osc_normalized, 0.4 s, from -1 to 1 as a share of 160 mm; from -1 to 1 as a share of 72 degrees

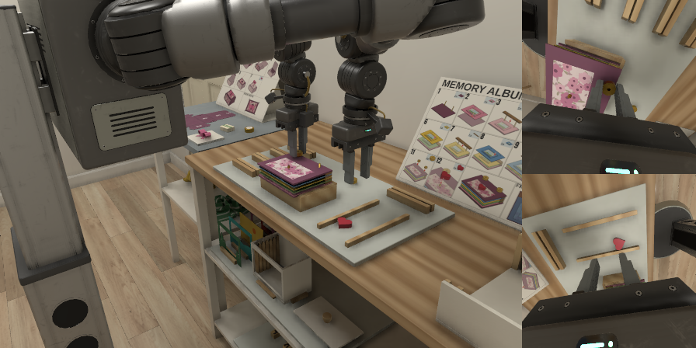R 479 -235 133, 0 0 -100, -100 0 0, 36. L 508 13 109, 0 0 -100, 100 10 0, 22. Base. Camera -115 -812 512, 47 78 -41, 84 -54 -5

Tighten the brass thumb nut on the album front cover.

[0.000, 0.000, 0.000, 0.000, 0.000, 0.000, 0.34, -0.003, -0.001, -0.001, -0.006, 0.002, -0.711, 0.99, 0.000, 0.000, 0.000]
